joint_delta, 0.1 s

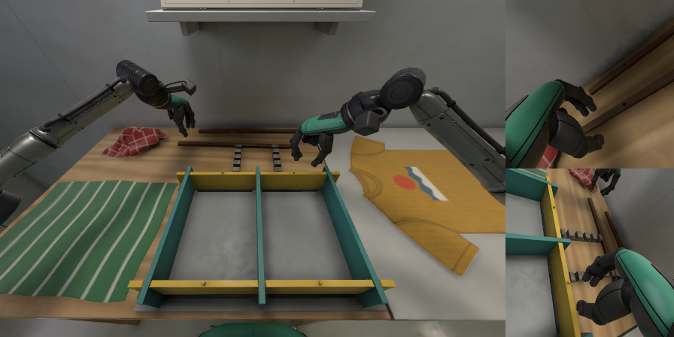R joints 65 51 -38 113 78 -79 -3, 520 -139 906, -1 2 -100, 61 79 1, 29, tips 15 25 125, 24 69 125, 6 69 125, -10 40 66, -22 39 59. L joints 86 42 -61 80 56 -70 31, 699 225 883, 1 -3 -100, -100 5 -2, 37, tips 15 -21 125, 24 -72 126, 6 -73 126, -10 -40 66, -21 -39 59. Torso joints 158. Base. Head 0 31. Camera 193 0 1199, 70 0 -71, 0 -100 0

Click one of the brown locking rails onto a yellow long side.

R530443464457405508595502t500498500i500502500m500501500r500500500l500500500 L502417484397470547493501t499500500i500499500m500500500r500500500l500500500 B500500500 E500499
